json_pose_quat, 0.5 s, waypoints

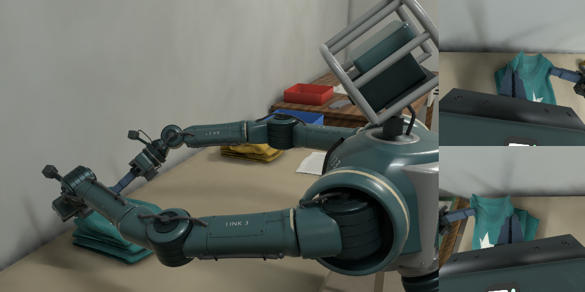R 741 -57 112, 53 56 -64, 43 -82 -37, 3. L 748 100 111, 55 -55 -63, -40 -84 38, 3. Base. Camera -121 1066 676, 42 -86 -30, -90 -44 0
{"right": {"position": [0.741, -0.057, 0.112], "rotation": [0.261, -0.893, -0.141, -0.338], "gripper": 0.003}, "left": {"position": [0.748, 0.100, 0.111], "rotation": [0.259, 0.895, -0.123, 0.341], "gripper": 0.003}, "base": [0.000, 0.000, 0.000]}

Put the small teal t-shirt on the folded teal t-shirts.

{"right": {"position": [0.742, -0.058, 0.105], "rotation": [0.262, -0.894, -0.127, -0.339]}, "left": {"position": [0.749, 0.099, 0.103], "rotation": [0.262, 0.896, -0.109, 0.342]}}
